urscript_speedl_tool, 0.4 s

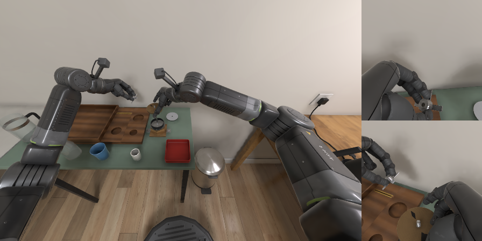R -105 335 412, -61 79 -9, -14 0 99, 61, tips 15 -5 124, 15 98 125, 6 44 74, -10 40 66, -22 39 59. L -227 332 484, 57 81 13, 21 0 -98, 15, tips 14 -32 124, 23 -61 125, 6 -63 125, -11 -43 56, -22 -42 51. Base. Camera 499, 1 71 70, 100 -2 0

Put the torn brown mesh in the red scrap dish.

speedl(in_tool([-0.001, 0.002, 0.006, 0.00, 0.00, 0.00]), a=5) # right
rq_move(101) # right
set_thumb([0.000, 0.008, 0.001]) # right
set_index([0.000, -0.007, 0.000]) # right
set_middle([0.000, 0.000, 0.000]) # right
set_ring([0.000, 0.000, 0.000]) # right
set_little([0.000, 0.000, 0.000]) # right
speedl(in_tool([-0.013, -0.007, 0.005, 0.02, 0.06, -0.02]), a=5) # left
rq_move(254) # left
set_thumb([0.000, 0.000, 0.000]) # left
set_index([0.000, 0.000, 0.000]) # left
set_middle([0.000, 0.000, 0.000]) # left
set_ring([0.000, 0.000, 0.000]) # left
set_little([0.000, 0.000, 0.000]) # left
set_base([0.000, 0.000, 0.000])
